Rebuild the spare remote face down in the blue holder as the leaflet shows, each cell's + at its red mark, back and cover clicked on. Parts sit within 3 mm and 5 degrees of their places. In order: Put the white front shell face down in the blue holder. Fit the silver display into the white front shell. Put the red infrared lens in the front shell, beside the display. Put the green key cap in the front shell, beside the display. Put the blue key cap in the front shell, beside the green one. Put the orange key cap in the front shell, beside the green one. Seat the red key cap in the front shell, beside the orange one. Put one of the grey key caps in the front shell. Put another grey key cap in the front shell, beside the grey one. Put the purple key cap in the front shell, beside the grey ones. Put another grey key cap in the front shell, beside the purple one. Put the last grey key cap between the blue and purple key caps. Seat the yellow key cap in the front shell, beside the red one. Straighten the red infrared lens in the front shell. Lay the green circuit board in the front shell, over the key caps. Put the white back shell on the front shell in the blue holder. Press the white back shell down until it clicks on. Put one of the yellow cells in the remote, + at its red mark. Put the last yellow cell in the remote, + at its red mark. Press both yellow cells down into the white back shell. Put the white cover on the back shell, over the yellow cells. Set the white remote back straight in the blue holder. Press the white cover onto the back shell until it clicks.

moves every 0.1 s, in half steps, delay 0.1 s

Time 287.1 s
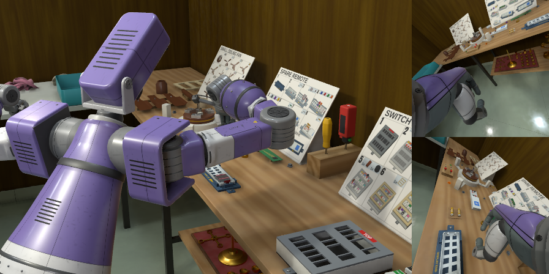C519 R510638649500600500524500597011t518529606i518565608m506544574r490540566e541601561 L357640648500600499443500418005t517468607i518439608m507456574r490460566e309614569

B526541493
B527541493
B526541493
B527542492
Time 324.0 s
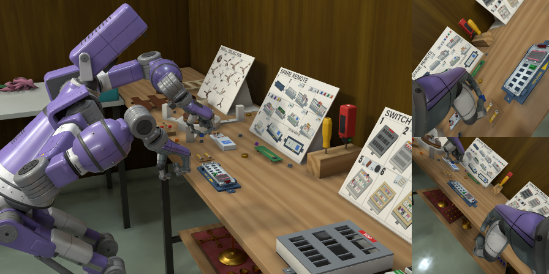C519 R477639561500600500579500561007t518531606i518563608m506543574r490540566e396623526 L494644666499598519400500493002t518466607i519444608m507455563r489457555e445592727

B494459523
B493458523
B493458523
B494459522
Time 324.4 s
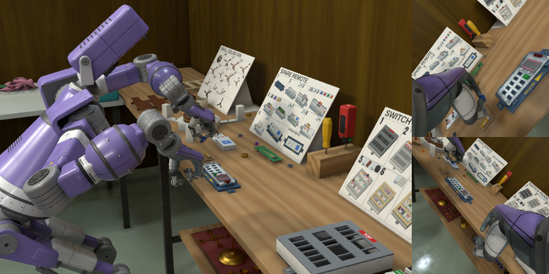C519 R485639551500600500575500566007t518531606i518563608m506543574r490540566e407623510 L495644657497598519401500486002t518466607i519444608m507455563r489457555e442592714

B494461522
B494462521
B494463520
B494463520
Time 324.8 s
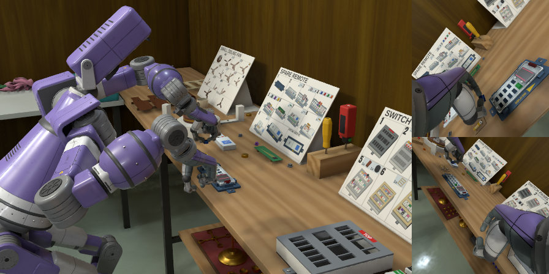C519 R494639542500600500571500571007t518531606i518563608m506543574r490540566e418623497 L497644649496598518402500480002t518466607i519444608m507455563r489457555e441592703

B494466519
B495468518
B495469518
B495471516
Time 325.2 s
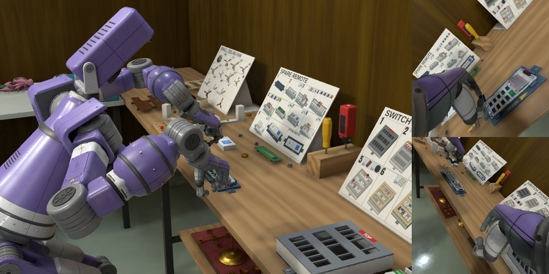C519 R501639535500600500567500574007t518531606i518563608m506543574r490540566e428623486 L499644642495598518403500475002t518466607i519444608m507455563r489457555e440592693

B495473514
B496475513
B497478513
B497481511
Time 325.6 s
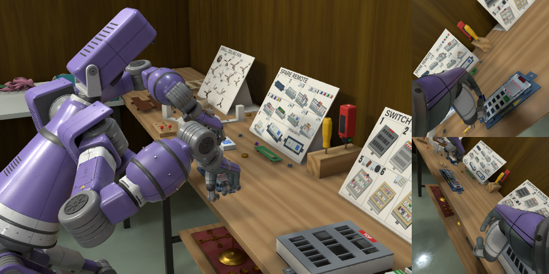C519 R507639530500600500564500577007t518531606i518563608m506543574r490540566e436623478 L501644636494598518404500471002t518466607i519444608m507455563r489457555e440592685

B497483509
B497486508
B498488507
R500500500 B499491505
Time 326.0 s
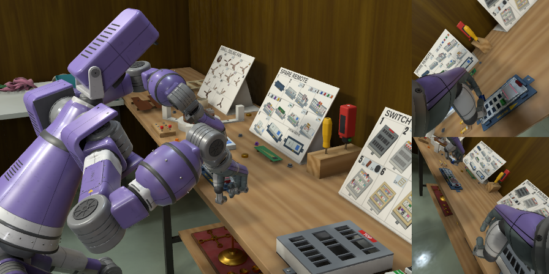C519 R511639527500600500562500578007t518531606i518563608m506543574r490540566e441623473 L502644633494598518405500469002t518466607i519444608m507455563r489457555e440592680

B499494503
hold
hold
hold
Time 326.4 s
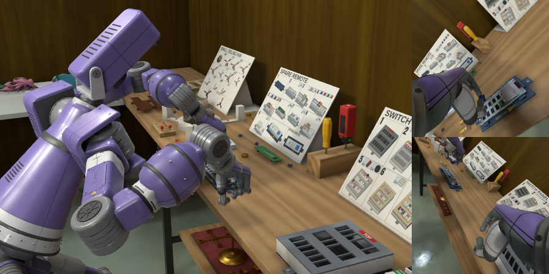C519 R512639526500600500562500579007t518531606i518563608m506543574r490540566e442623472 L503644633494598518405500468002t518466607i519444608m507455563r489457555e440592679

hold
hold
hold
L500502500
L500518503
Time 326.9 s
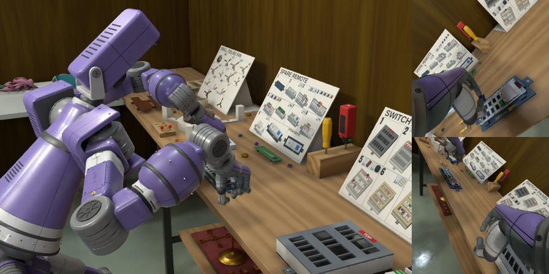C519 R512639526500600500562500579007t518531606i518563608m506543574r490540566e442623472 L503645633494598518405500468002t518466607i519444608m507455563r489457555e440592679

L501538507
L502564511500498500500
L503580513
L503574513500498500500e503538503
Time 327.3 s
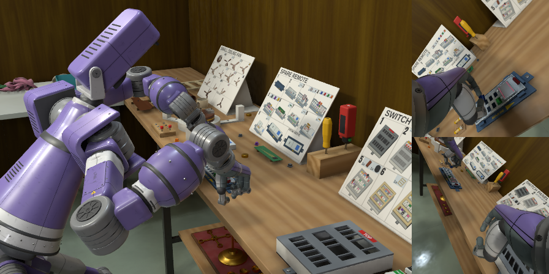C519 R512639526500600500562500579007t518531606i518563608m506543574r490540566e442623472 L503656635494598518405500467002t518466607i519444608m507455563r489457555e440599680

L501552510e500522503
L501528504
hold
hold
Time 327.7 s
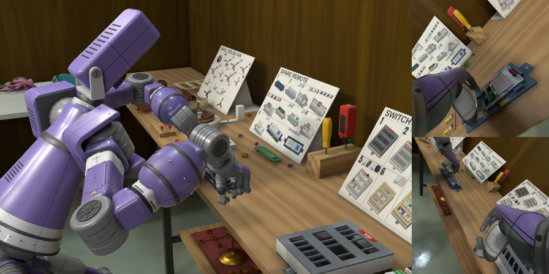C519 R512639526500600500562500579007t518531606i518563608m506543574r490540566e442623472 L503664636493598518406500467002t518466607i519444608m507455563r489457555e440602681

Lt501493497i501509494
hold
L499504501500498500500
L497510503
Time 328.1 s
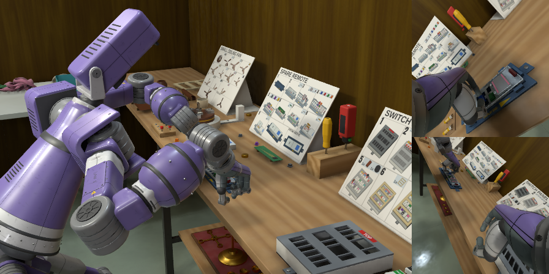C519 R512639526500600500562500579007t518531606i518563608m506543574r490540566e442623472 L503664636494598518406500466002t518466607i518444608m507455563r489457555e440602681

L497514503
L499514501
L500510500
L499506499
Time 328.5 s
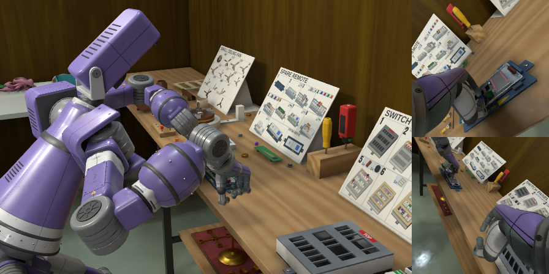C519 R512639526500600500562500579007t518531606i518563608m506543574r490540566e442623472 L503666636493598518406500466002t518466607i518444608m507455563r489457555e440604681

L496502498
L496502498
hold
hold
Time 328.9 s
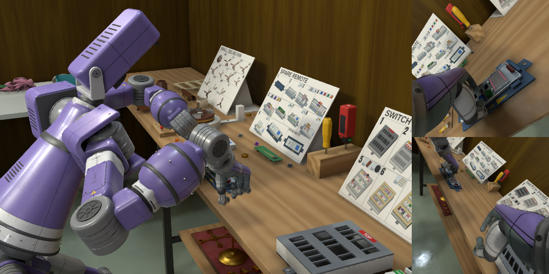C519 R512639526500600500562500579007t518531606i518563608m506543574r490540566e442623472 L502667636493598518406500466002t518466607i518444608m507455563r489457555e440604681

L501500499497500500500
L503500497
L503502497493500498500
L503502497492500497500
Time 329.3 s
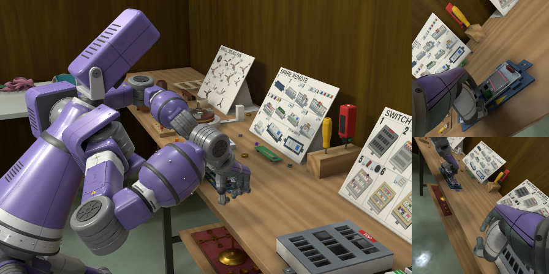C519 R512639526500600500562500579007t518531606i518563608m506543574r490540566e442623472 L503667635494599515406499466002t518466607i518444608m507455563r489457555e440605681

L500500500492500497500
L500500500492500497500
L500500500493500498500
hold
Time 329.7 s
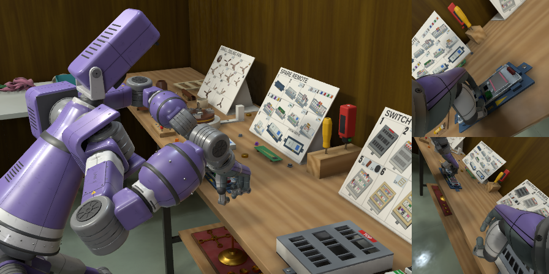C519 R512639526500600500562500579007t518531606i518563608m506543574r490540566e442623472 L503667635496599510406499466002t518466607i518444608m507455563r489457555e438606683

hold
hold
Lt500494498i501506496
Lt500498499i500502499
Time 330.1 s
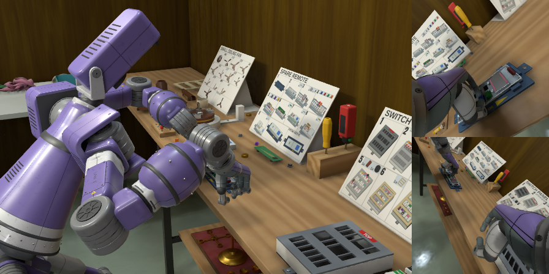C519 R512639526500600500562500579007t518531606i518563608m506543574r490540566e442623472 L503667635496599509406499466002t518466607i518444608m507455563r489457555e438606684

Lt500501500i500499500
Lt500502500
Lt500503500i500498500
Lt500503500i499497500
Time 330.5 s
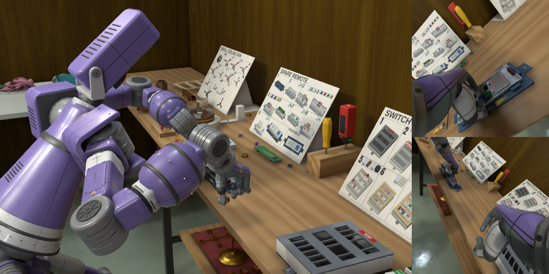C519 R512639526500600500562500579007t518531606i518563608m506543574r490540566e442623472 L503667635496599509406499466004t518468607i518443608m507455563r489457555e438606683

Li499494500m500501505r500502504
Lt500499500m500501506r501503506
Lm500500506r501502507
Lm500500506r500501506
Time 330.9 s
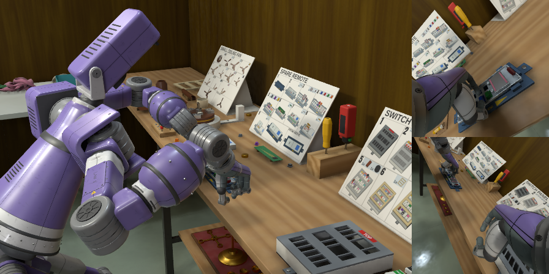C519 R512639526500600500562500579007t518531606i518563608m506543574r490540566e442623472 L503667635496599509406499466007t518469607i518437608m507456568r490459561e438606683

hold
hold
Lm500500502r500500501
hold
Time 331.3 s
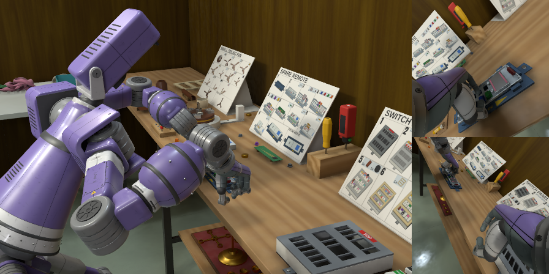C519 R512639526500600500562500579007t518531606i518563608m506543574r490540566e442623472 L503667635496599509406499466007t518469607i518437608m507456573r490460565e438606683

L500498500t500503500i500498500
L500492500r500500501
L500478500
L499462501500498500500
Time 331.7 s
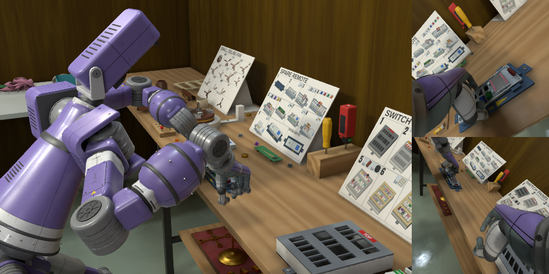C519 R512639526500600500562500579007t518531606i518563608m506543574r490540566e442623472 L503665635496599509406499466010t518471607i518435608m507456574r490460566e437605684

L495442512500492500500e493460504
L488424526499486499500
L477424552499476499500
L465442581496468498500
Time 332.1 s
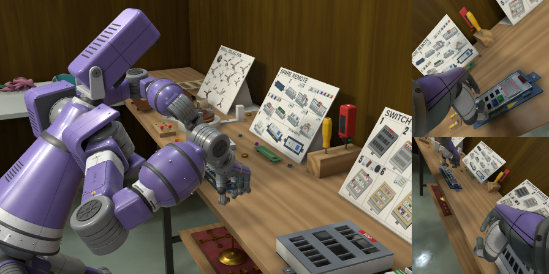C519 R512639526500600500562500579007t518531606i518563608m506543574r490540566e442623472 L500651641496600508410500457011t518471607i518435608m507456574r490460566e433597687

L455468603496464498500e432484550
L449486620496462498500e420492552
L445496626499460499500
L445502626499460499500
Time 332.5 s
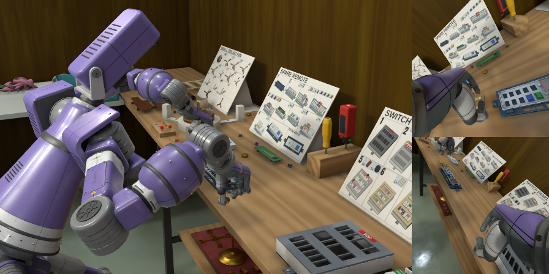C519 R512639526500600500562500579007t518531606i518563608m506543574r490540566e442623472 L490647664496600504425500434011t518471607i518435608m507456574r490460566e418596697

L444502627499460499500e411506538
L444500627497462497500
L444500627497462497500
L444500630499460499500
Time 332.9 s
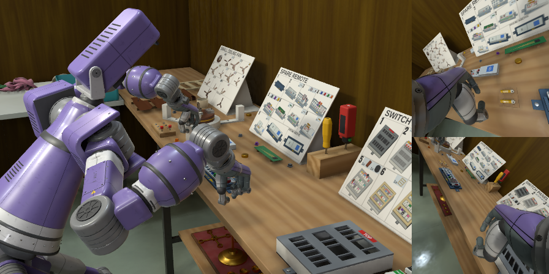C519 R512639526500600500562500579007t518531606i518563608m506543574r490540566e442623472 L479647690498600501446499416011t518471607i518435608m507456574r490460566e399598704

L444508627500460497500e431510513
L447520619500464497500e436510509
L454538605500472497500e449516505
L459560592501478499500
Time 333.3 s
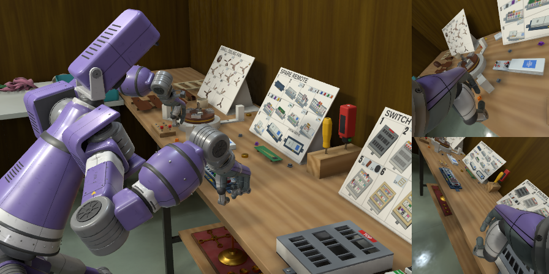C519 R512639526500600500562500579007t518531606i518563608m506543574r490540566e442623472 L469651715499600500469499405011t518471607i518435608m507456574r490460566e386601706

L469568570501484499500
L479558548501490499500
L488536526
L494516511500498500500
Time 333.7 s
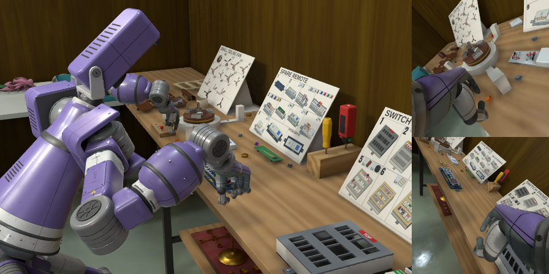C519 R512639526500600500562500579007t518531606i518563608m506543574r490540566e442623472 L464662726500600500476500403011t518471607i518435608m507456574r490460566e382606707

hold
hold
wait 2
L508512503
L515524505501500499500
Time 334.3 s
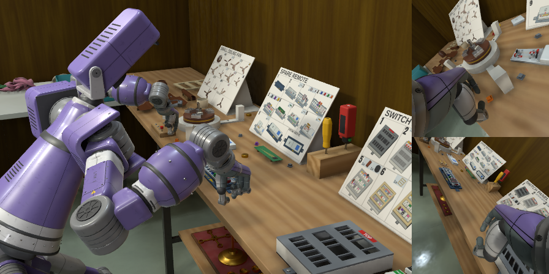C519 R512639526500600500562500579007t518531606i518563608m506543574r490540566e442623472 L464663727500600500477500403011t518471607i518435608m507456574r490460566e383606707

L515534505
L511534504
L505528503
L501518501
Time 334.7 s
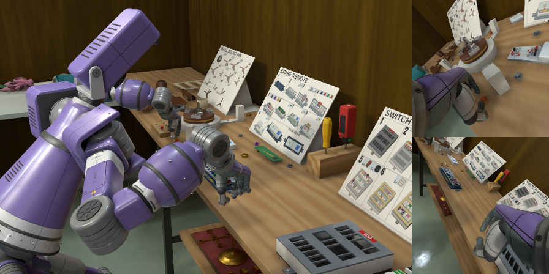C519 R512639526500600500562500579007t518531606i518563608m506543574r490540566e442623472 L466669728500600500477500403011t518471607i518435608m507456574r490460566e385609707

L500508500
hold
hold
hold
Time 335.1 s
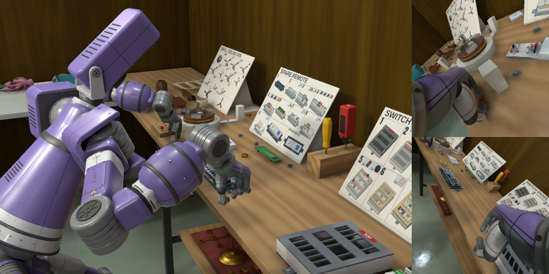C519 R512639526500600500562500579007t518531606i518563608m506543574r490540566e442623472 L466671728500600500477501403011t518471607i518435608m507456574r490460566e385609707

L497502500t500495500i501506500
hold
Li501506500
L499500501i500506500
Li500506500
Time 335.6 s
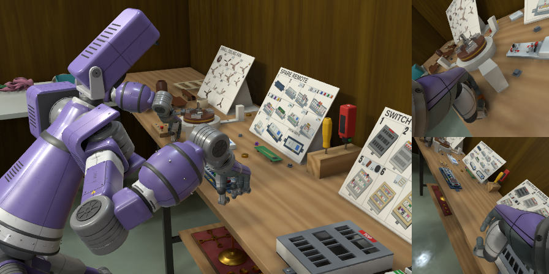C519 R512639526500600500562500579007t518531606i518563608m506543574r490540566e442623472 L466671728500600500477501403002t518466607i519442608m507456574r490460566e385609707

Lt500498499i501506499
Lt499500499i500501499
Lt500498498i501503498r500500499
Lt501495497i501505497m500500497r500500497
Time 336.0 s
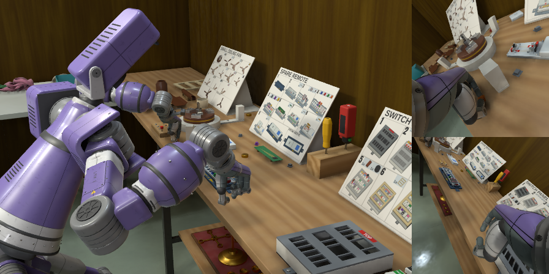C519 R512639526500600500562500579007t518531606i518563608m506543574r490540566e442623472 L466671728500600500477500403001t517466606i519445608m507456574r490460566e385609707

Lt501493497i501507496
Lm500500497r500500497
Lt501492497i502508496m500500497r500500497
Lm500500497
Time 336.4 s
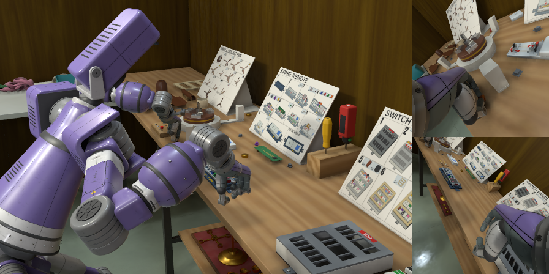C519 R512639526500600500562500579007t518531606i518563608m506543574r490540566e442623472 L466671728500600500477500403000t518465606i519446608m507456570r490460562e385609707

Lm500500497r500500497
L500498500i500508495m500500497r500499497
L500496500
L500488500m500500497r500499497
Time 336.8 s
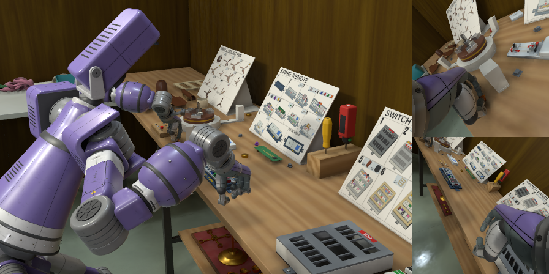C519 R512639526500600500562500579007t518531606i518563608m506543574r490540566e442623472 L466671728500600500477500403000t518465606i521446608m507456566r490459558e385609707

L501478499
L503460495500506500500e500480500
L506446492500512500500m500499498r500499499e490474501
L508432485500520500500e487472501
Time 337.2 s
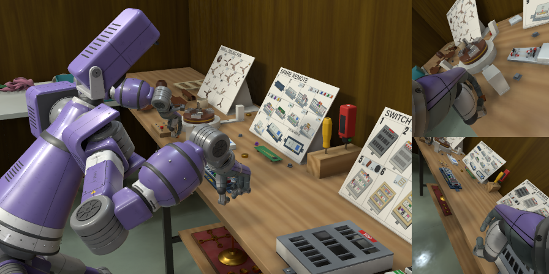C519 R512639526500600500562500579007t518531606i518563608m506543574r490540566e442623472 L467663727501600500473501404000t518465606i521446608m507456564r490458556e384606707

L513430478500524500500
L519430470500530500500
L522444462500536500500
L527462455499538501500
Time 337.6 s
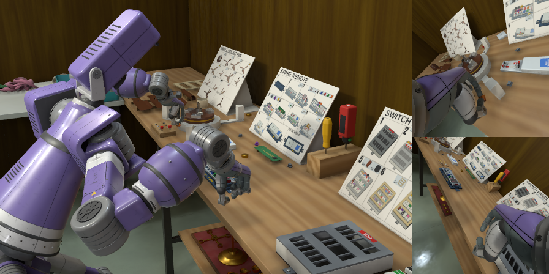C519 R512639526500600500562500579007t518531606i518563608m506543574r490540566e442623472 L470650721501600501453501411000t518465606i521446608m507455563r490457556e382602707

L530476449500538500500
L533490444500540500500
L533498444500538500500e513494499
L536500441500538500500e516492500
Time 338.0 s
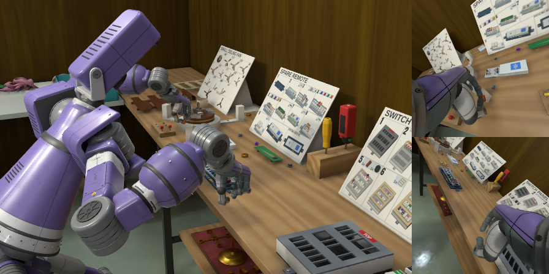C519 R512639526500600500562500579007t518531606i518563608m506543574r490540566e442623472 L476647710500600501431501428000t518465606i521446608m507455563r490457556e384601707

L535498443500538500500
L532500442499538501500
L533498441497538500500
L535498440499538499500
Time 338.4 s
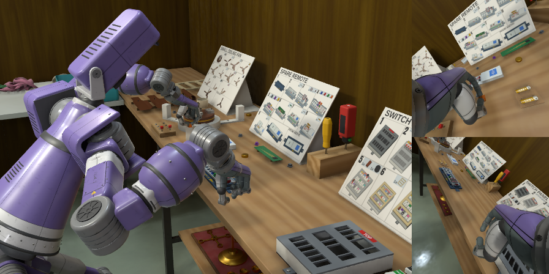C519 R512639526500600500562500579007t518531606i518563608m506543574r490540566e442623472 L483646698500600500414500449000t518465606i521446608m507455563r490457556e389600706

L535498443499538499500
L533498444500538500500t502492496i500509495e529496496
L535498443500538500500e533496495
L535498440500538500500e534494494
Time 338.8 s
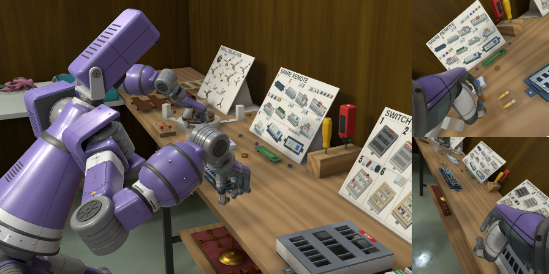C519 R512639526500600500562500579007t518531606i518563608m506543574r490540566e442623472 L490646686500600500403500474000t519465606i521446609m507455563r490457556e395600705

L533498441499538499500
L535498443499538499500
L535500443500538500500
L535498443500538500500
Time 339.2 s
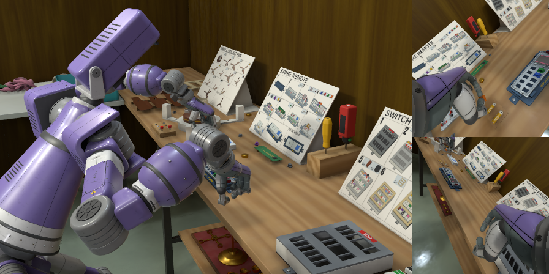C519 R512639526500600500562500579007t518531606i518563608m506543574r490540566e442623472 L497646674500600500400500501000t519465606i521446609m507455563r490457556e404600703

L535498443500538500500
L533498441499538499500
L532500442499538499500e544502483
L533500441500538500500e548500479
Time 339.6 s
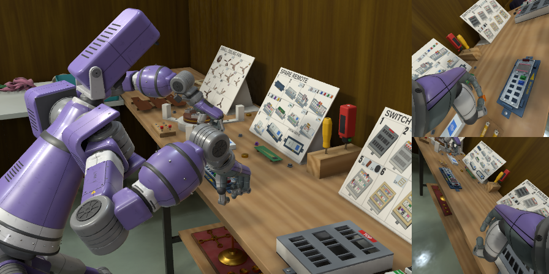C519 R512639526500600500562500579007t518531606i518563608m506543574r490540566e442623472 L504645661501600500404501529000t519465606i521446609m507455563r490457556e413601700

L535498443500536500500e553504475
L535498443499538501500e553510472
L533498444500538500500e553510469
L535498443500538500500e556510464
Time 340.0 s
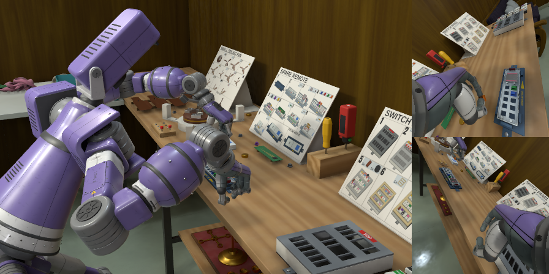C519 R512639526500600500562500579007t518531606i518563608m506543574r490540566e442623472 L511645650500600500415500553000t519465606i521446609m507455563r490457556e424602694

L533498441499538499500t503492496i500509494e556512461
L535498443499538499500
L532500445500536500500
L527500452500530500500
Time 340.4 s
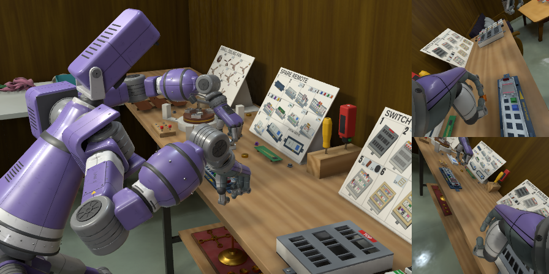C519 R512639526500600500562500579007t518531606i518563608m506543574r490540566e442623472 L518645638500600499433500574000t520466607i524447609m507455563r490457556e436605685

L524498460501526499500
L516498473501518499500
L511500482500512500500
L506500492
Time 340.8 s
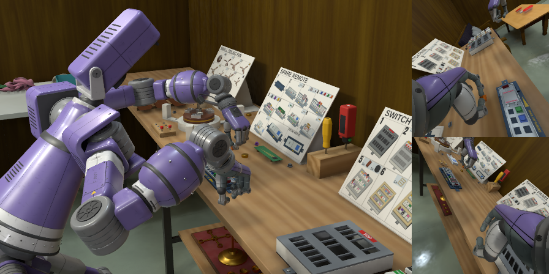C519 R512639526500600500562500579007t518531606i518563608m506543574r490540566e442623472 L522644631500600500444500583000t520466607i525447609m507455563r490457556e442606678

hold
L500500500
hold
B500500499
B501500489
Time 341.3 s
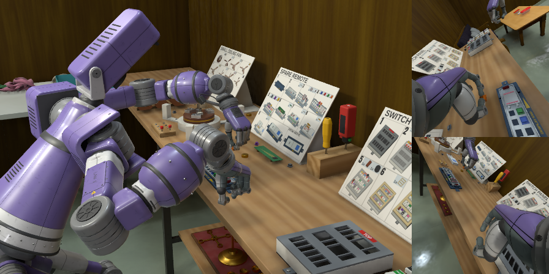C519 R512639526500600500562500579007t518531606i518563608m506543574r490540566e442623472 L522644631500600500445500583000t520466607i525447609m507455563r490457556e443606678

B501500472
B502500454
B503501443
B503501440
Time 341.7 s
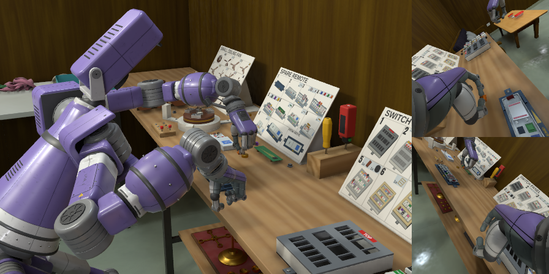C519 R506639513500600500570500571007t518531606i518563608m506543574r490540566e430623468 L528644616500600500454500589000t520466607i525447609m507455563r490457556e455606672

B502500444
B502500457
B501500475
hold
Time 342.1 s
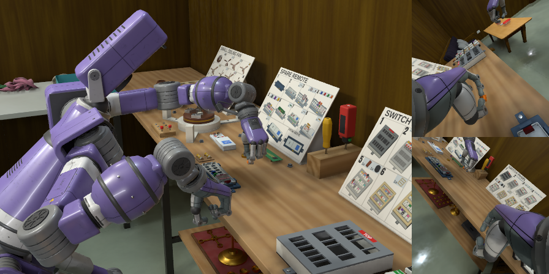C519 R498640499500600500579500562007t518531606i518563608m506543574r490540566e417623464 L533644598500600500466500594000t520466607i525447609m507455563r490457556e467606663

hold
hold
hold
L500504500
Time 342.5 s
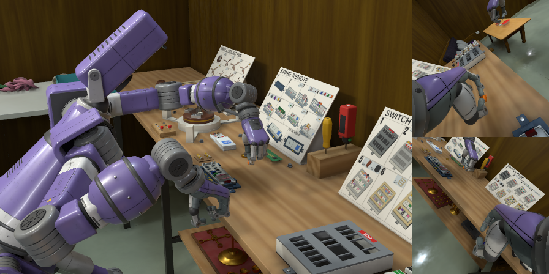C519 R498639500500600500579500562007t518531606i518563608m506543574r490540566e417623464 L533644599500600500466500594000t520466607i525447609m507455563r490457556e467606663

L500520500
L500544500
L499572499
L499590499500502500500
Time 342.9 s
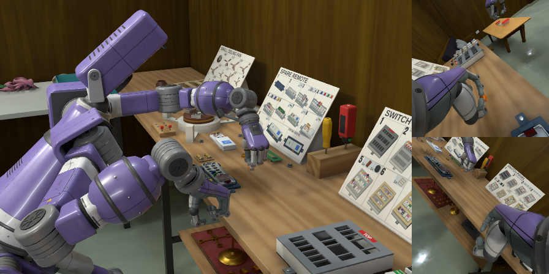C519 R498639500500600500579500562007t518531606i518563608m506543574r490540566e417623464 L532653599500600500466500594000t520466607i525447609m507455563r490457556e467611663

L500580497
L501560499e499526496
L500532500
L500512500
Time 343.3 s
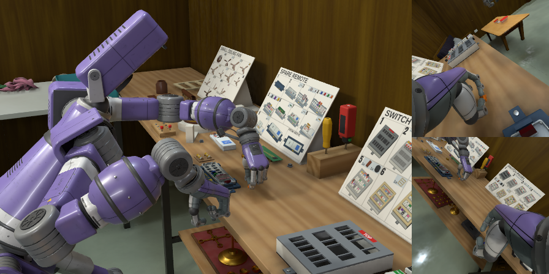C519 R498639500500600500579500562007t518531606i518563608m506543574r490540566e417623464 L533666598500600500467500594000t520466607i525447609m507455563r490457556e466617663

hold
hold
L500504500
L500510500
L500516500
